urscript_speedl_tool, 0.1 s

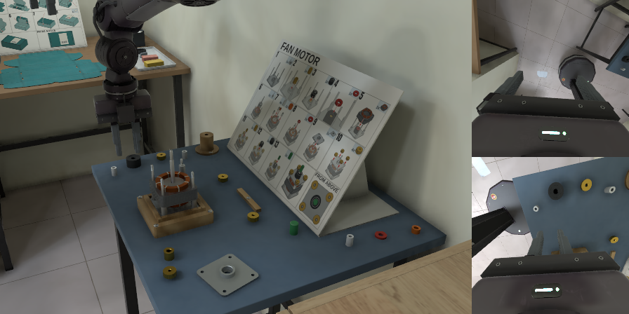R -233 462 943, 0 100 0, 94 0 35, 28. L -517 236 1341, 0 100 0, 66 0 -75, 110. Base. Camera 546, 0 46 89, 100 0 0

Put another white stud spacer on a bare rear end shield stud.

speedl(in_tool([0.135, -0.091, 0.086, 0.03, -0.07, 0.12]), a=5) # right
rq_move(190) # right
speedl(in_tool([0.000, 0.000, 0.000, 0.00, 0.00, 0.00]), a=5) # left
rq_move(0) # left
set_base([0.000, 0.000, 0.00])
